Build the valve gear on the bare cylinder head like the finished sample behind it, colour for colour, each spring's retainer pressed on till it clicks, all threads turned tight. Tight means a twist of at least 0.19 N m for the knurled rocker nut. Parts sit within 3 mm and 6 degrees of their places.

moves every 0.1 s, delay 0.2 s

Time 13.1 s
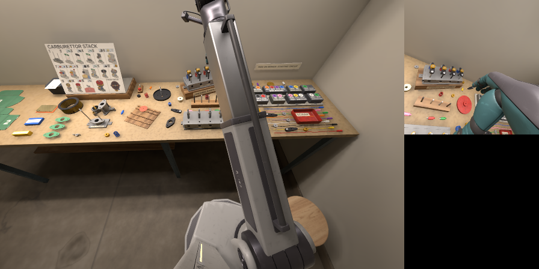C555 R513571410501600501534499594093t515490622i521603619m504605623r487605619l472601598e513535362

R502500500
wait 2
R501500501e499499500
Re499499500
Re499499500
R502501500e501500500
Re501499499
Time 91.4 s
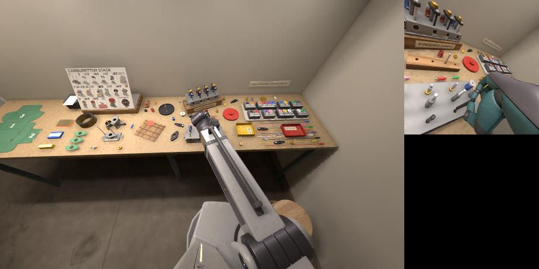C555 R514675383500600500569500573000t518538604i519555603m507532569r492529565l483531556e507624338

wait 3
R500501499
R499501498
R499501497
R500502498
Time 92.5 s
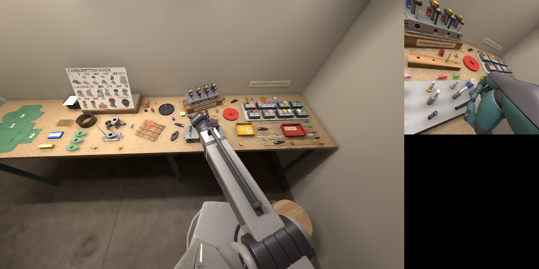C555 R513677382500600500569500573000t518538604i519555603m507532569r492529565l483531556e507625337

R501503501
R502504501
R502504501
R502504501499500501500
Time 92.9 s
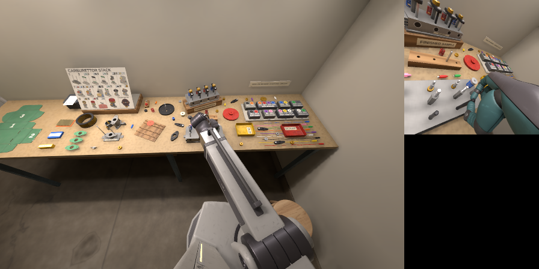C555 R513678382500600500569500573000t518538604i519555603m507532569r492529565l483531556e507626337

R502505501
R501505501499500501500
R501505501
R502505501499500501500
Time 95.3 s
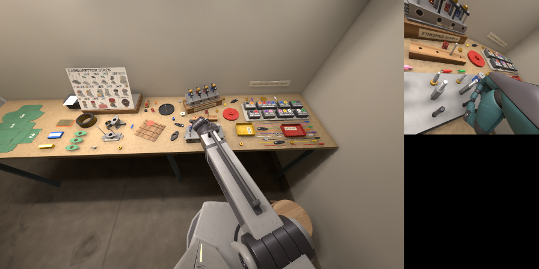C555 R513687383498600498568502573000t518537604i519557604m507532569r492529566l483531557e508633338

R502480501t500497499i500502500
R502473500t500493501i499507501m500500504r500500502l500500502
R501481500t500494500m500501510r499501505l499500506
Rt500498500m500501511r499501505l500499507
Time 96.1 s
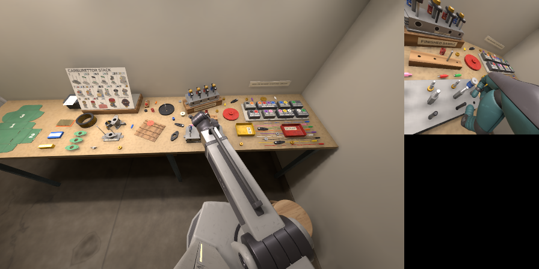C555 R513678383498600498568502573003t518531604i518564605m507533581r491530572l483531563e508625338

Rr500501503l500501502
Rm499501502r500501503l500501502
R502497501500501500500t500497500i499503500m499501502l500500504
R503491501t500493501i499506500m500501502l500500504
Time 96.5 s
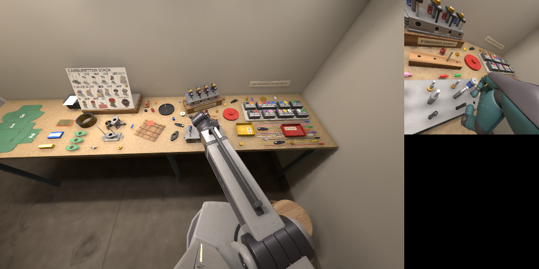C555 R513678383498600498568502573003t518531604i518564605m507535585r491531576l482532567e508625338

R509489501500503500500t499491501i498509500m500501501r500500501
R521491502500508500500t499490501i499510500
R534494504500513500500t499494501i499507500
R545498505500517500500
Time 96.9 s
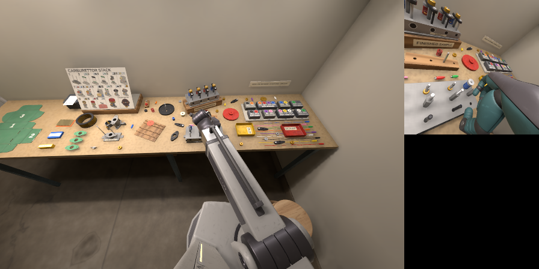C555 R516674383498600498571502570015t517524605i517572605m506536587r491532578l482532570e509623338

R553500506500520500500
R554500506500521500500
R553500506500521499500
R555500506500521499500
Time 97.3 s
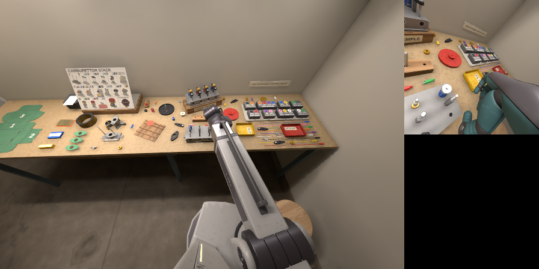C555 R536673385497600499587503549022t517519606i516577605m506536587r491532578l482532570e520622344

R554500506500521499500
R555500506500521499500
R555501506499521499500
R554501506499521499500
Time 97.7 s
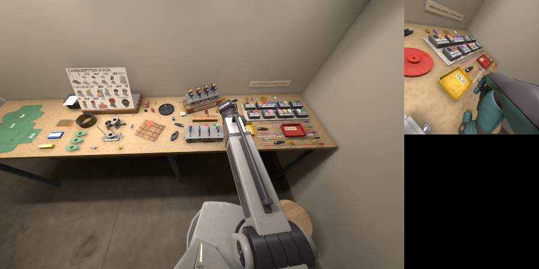C555 R557673387497600500597503523022t517519606i516577605m506536587r491532578l482532570e535622353

R554500506500521499500
R554500505500520499500
R555500506500520499500
R554500506500521499500
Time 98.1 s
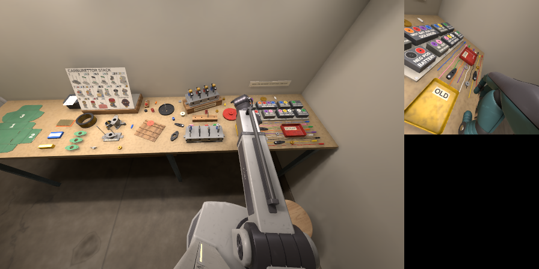C555 R583673390498600501599502487022t517519606i516577605m506536587r491532578l482532570e553622364

R554501506499521499500
R554503506499521499500
R554506506500521499500
R553511505500521499500
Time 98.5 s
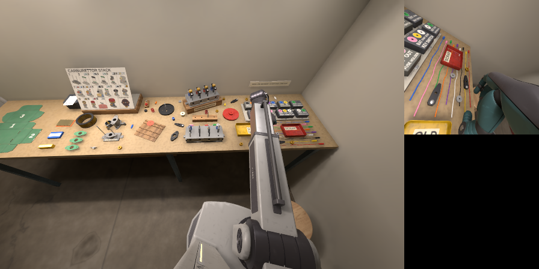C555 R607673392498600501590502456022t517519606i516577605m506536587r491532578l482532570e574622375

R550518505499521499500
R545527505499521499500
R536536504500520499500
R525543502500519499500
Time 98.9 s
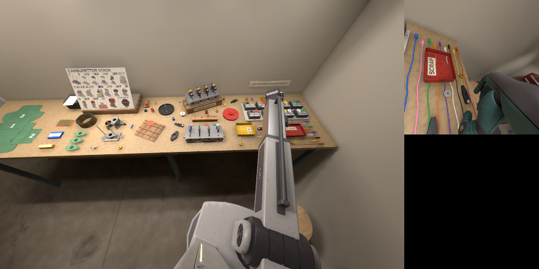C555 R629680395499600500571501430022t517519606i516577605m506536587r491532578l482532570e596627387

R515543501500517500500
R506535500500511500500
R502524500500505500500
R500512500
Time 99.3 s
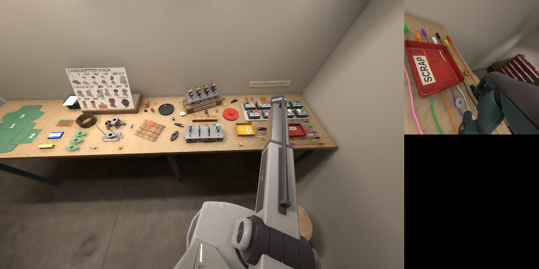C555 R639698396500600501549501413022t517519606i516577605m506536587r491532579l482532570e612643395

hold
hold
R501499500
hold
hold
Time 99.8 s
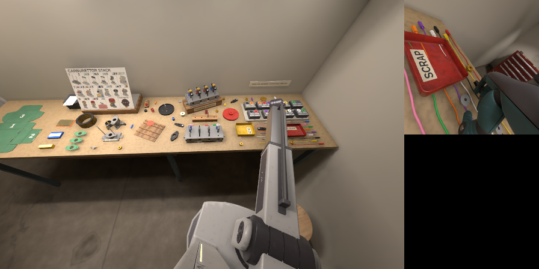C555 R639702396500600501547501412022t517519606i516577605m506536587r491532579l482532570e613648396

hold
R504502501t500502499i500497500
R507505501t500504498i500495500
R506509501t501504498i501495500
R504511501500499500500t501505499i501495500
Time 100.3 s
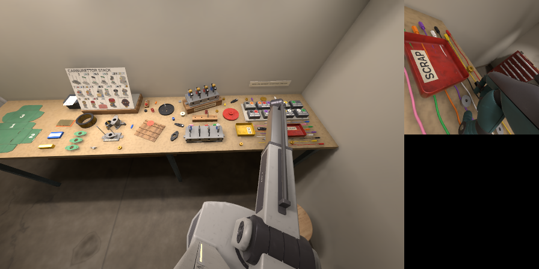C555 R640703396500600501547501412021t517520605i516576605m506536587r491532579l482532570e614649396

R502510500t501505500i501495500
R501506500i500495500
R501503500i500495500
Rt500502500i501495500
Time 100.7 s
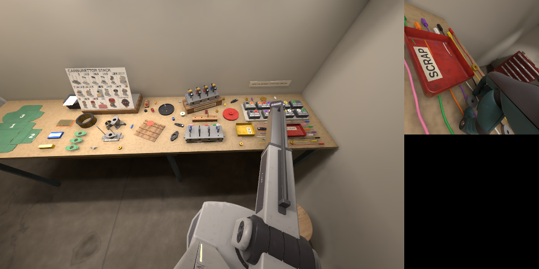C555 R641707396500600500548500412011t518526604i518570605m506536587r491532579l482532570e615652396

Rt500502500i501496500
Rt500499500i499500500
Rt500501499i500498499m500500499r500499498l501500499
Rt500504498i500496498m500498496r500499496l501499496
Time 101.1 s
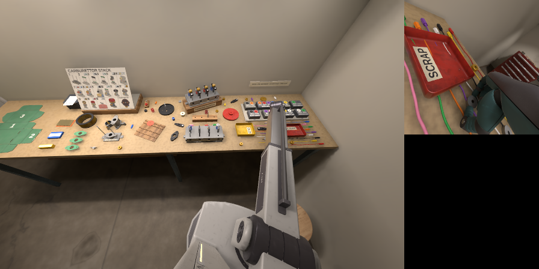C555 R642707396500600500548500412008t518528604i518566605m506536587r491532579l482532570e615653396

Rt500504498m500498496l502499496
Rt501504499i501495499m500498496r500499496l502499496
R500499501m500498496r500499496l502500496
R500494501m500498496r500499496l501499496
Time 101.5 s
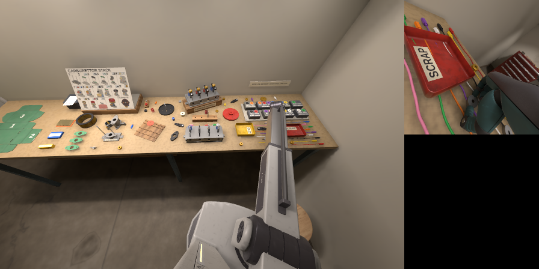C555 R641707396500600500548500412006t518529604i518565604m506534583r492531575l483531566e615653396

R500486500500499500500t500504498m500499496r500499496l501499496
R500476500500493500500m501499496r500499496l500499496
R498468500500485500500m501499496r500499496
R492459500500478500500m500499496r500499496
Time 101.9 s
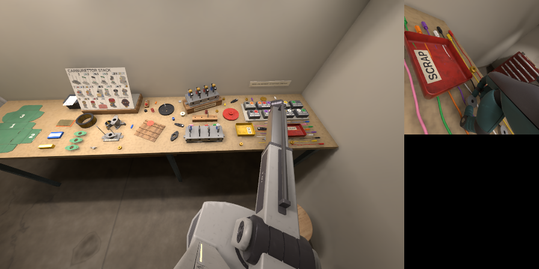C555 R641703396500600500550500413005t518529604i518565605m506533578r492529571l484530561e615650396

R486453500500473500500m500499496r500499496l500501499
R477455500500471500500
R469460500500471500500m500500497r500500497l500501499
R461468501501471500500
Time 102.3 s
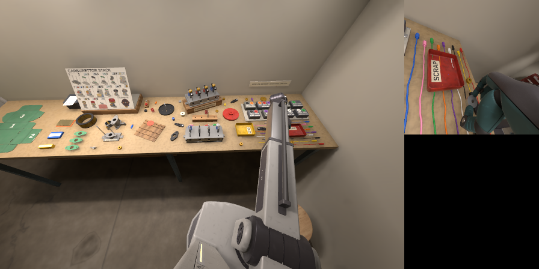C555 R636684396500600500577500436004t518529604i518565605m507531573r492528567l483530558e606635389

R455476501501471500500
R451485501500471500500m500501498r500501497
R450492501500471500500
R450497501500472501500
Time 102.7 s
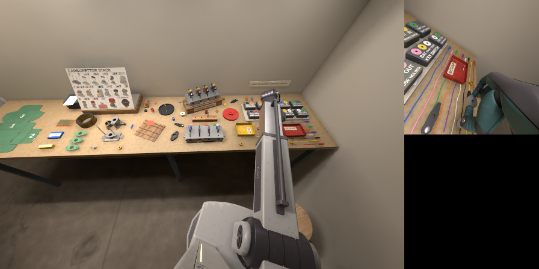C555 R618671397500600500597500477004t518529604i518565605m507531571r492528566l483531557e587622377

R448499501501471501500
R448500502501471501500
R448500501500471501500
R448501501500471501500
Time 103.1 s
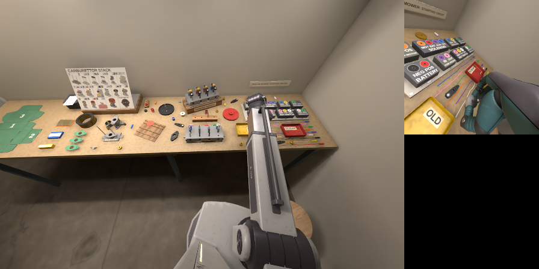C555 R598670397500600500599500515004t518529604i518565605m507532569r492529564l483531557e567620364

R448501502501471501500
R449500502501472501500
R449500501500472502500
R448500501500471502500
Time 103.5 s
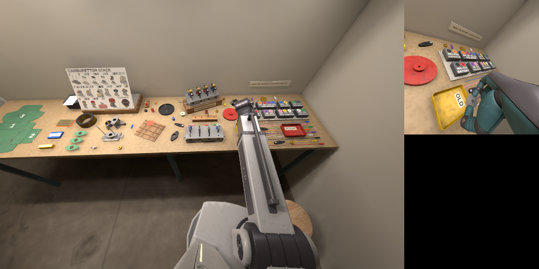C555 R571670397501600500579499561004t518529604i518565605m507532569r492529564l483531557e552620354

R448500502500471502500
R449501502500471501500
R448501502500470501500
R448500502500471502500
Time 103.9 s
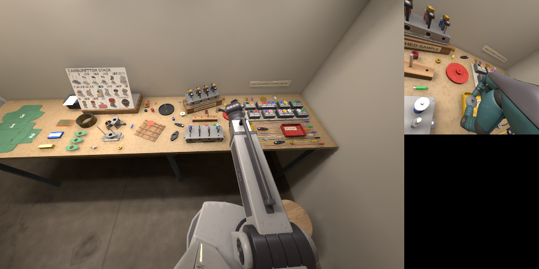C555 R548670398501600500545500589004t518529604i518565605m507532569r492529564l483531557e542620347

R449500502500471502500
R449500502500471502500
R449500502500471502500
R448500502499471502500
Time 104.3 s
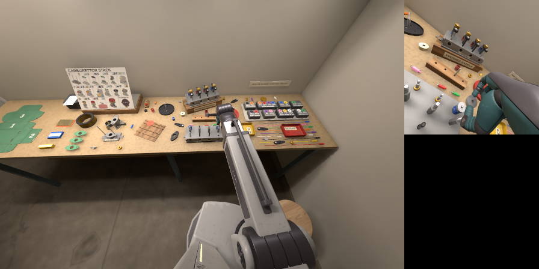C555 R525670398502600500502500600004t518529604i518565605m507532569r492529564l483531557e532620345

R448501502499471502500
R449504502500471502500
R449507502500471502500
R452512502499471502500
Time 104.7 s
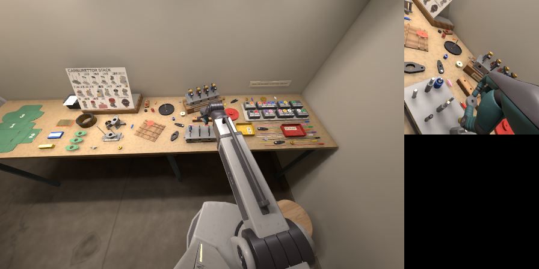C555 R501670398501600500459501591004t518529604i518565605m507532569r492529564l483531557e523620349

R458518503499473502500
R472522502499480502500
R487522501499488501500
R497514501499494501500
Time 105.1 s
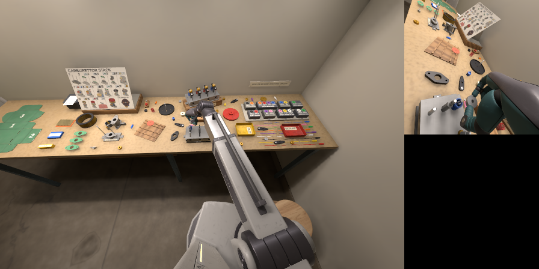C555 R481676398501600500425501567004t518529604i518565605m507532569r492529564l483531557e513624358

hold
hold
hold
hold
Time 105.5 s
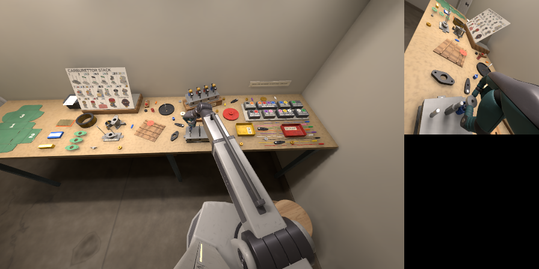C555 R479681398500600500420501560004t518529604i518565605m507532569r492529564l483531557e511629361

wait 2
R502502501
R503504501
R503504500
R502503500
R502503501
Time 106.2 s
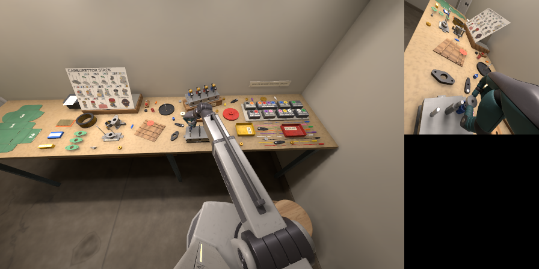C555 R479682399500600499420501561004t518529604i518565605m507532569r492529564l483531557e511630361

R501503501
R501502500
R501502500
R501503501
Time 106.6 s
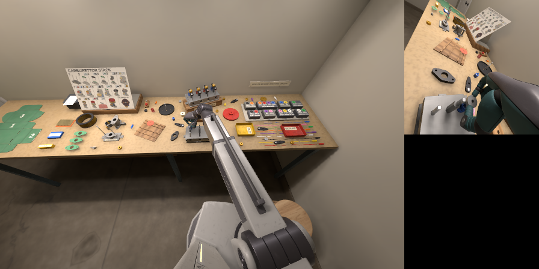C555 R480684399500600499420501561004t518529604i518565605m507532569r492529564l483531557e512632361

R501504501
R501505500
R501504500
R501503501t501504497
